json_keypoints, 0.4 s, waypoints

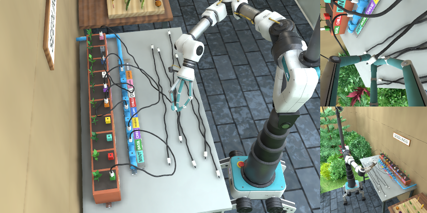R 489 -53 930, 28 67 -69, -77 -26 -57, 8, tips 0 -14 198, -3 7 194, -9 6 198. Base. Camera 569 1016 2294, 0 -62 -78, -100 0 0
{"arm": {"points": [455.4, -133.3, 1012.5, 500.3, -49.6, 937.8, 478.4, -57.0, 921.6], "thumb": [0.0, -13.7, 198.3], "index": [-2.6, 6.9, 194.3], "middle": [-8.7, 5.7, 198.0]}, "base": [0.0, 0.0, 0.000]}

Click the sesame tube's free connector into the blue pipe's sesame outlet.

{"arm": {"points": [449.7, -135.6, 1017.3, 499.3, -49.9, 946.4, 467.1, -60.9, 922.7], "thumb": [0.0, 11.4, 189.0], "index": [-16.9, -9.9, 184.9], "middle": [17.5, -9.6, 184.5]}, "base": [-0.1, -0.1, 0.000]}
